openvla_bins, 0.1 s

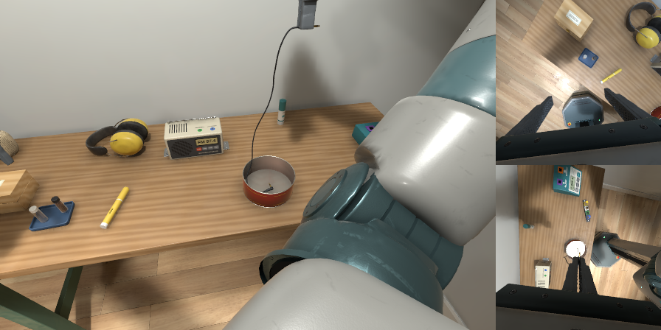R 107 -265 459, 3 81 59, 16 58 -80, 5. L -442 26 368, 0 71 70, 56 -58 59, 128. Camera 536, 0 -71 -70

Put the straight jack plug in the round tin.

136 136 128 128 139 137 1 128 128 128 128 128 128 255
